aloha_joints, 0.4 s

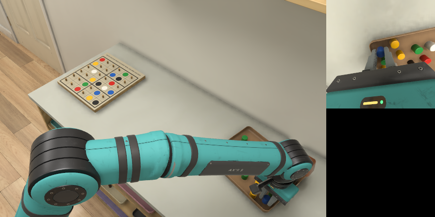R joints 13 23 90 0 67 -25, 839 -174 35, 0 1 -100, -20 98 1, 21. Camera 364 -394 886, 31 61 -73, 89 -45 0
[0.222, 0.394, 1.569, 0.008, 1.175, -0.431, 0.19]

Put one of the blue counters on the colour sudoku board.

[0.129, 0.307, 1.608, -0.001, 1.219, -0.368, 0.11]
